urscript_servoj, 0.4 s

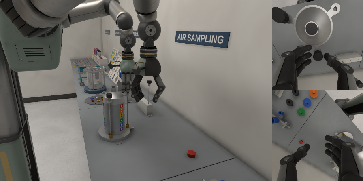R joints 120 55 -120 131 -76 10 28, 411 -262 296, 1 0 -100, -70 71 -1, 42, tips 0 -31 145, 23 29 147, 0 29 147, -23 28 146. L joints 107 10 -110 112 -69 9 87, 420 -3 251, 0 0 -100, 24 97 0, 34, tips 0 27 145, 23 -25 146, 0 -25 146, -23 -25 147. Torso joints 855. Base. Camera 152 -817 527, 34 88 -32, 93 -36 2
servoj([2.1024, 0.9546, -2.0864, 2.2855, -1.3221, 0.1669, 0.4957]) # right
rq_move(170) # right
set_thumb([0.000, -0.031, 0.145]) # right
set_index([0.023, 0.029, 0.147]) # right
set_middle([0.000, 0.029, 0.147]) # right
set_ring([-0.023, 0.028, 0.146]) # right
servoj([1.8593, 0.1699, -1.9128, 1.9484, -1.2011, 0.1575, 1.5116]) # left
rq_move(186) # left
set_thumb([0.000, 0.027, 0.145]) # left
set_index([0.023, -0.025, 0.146]) # left
set_middle([0.000, -0.025, 0.146]) # left
set_ring([-0.023, -0.025, 0.147]) # left
set_torso([0.855])
set_base([0.000, 0.000, 0.0000])

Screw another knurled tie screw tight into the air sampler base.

set_ring([-0.023, 0.029, 0.146]) # right
servoj([1.8507, 0.1730, -1.9045, 1.9442, -1.2105, 0.1587, 2.1656]) # left
rq_move(210) # left
set_thumb([0.000, 0.023, 0.145]) # left
set_index([0.023, -0.017, 0.146]) # left
set_middle([0.000, -0.018, 0.146]) # left
set_ring([-0.023, -0.016, 0.147]) # left
set_base([0.000, 0.000, -0.0003])
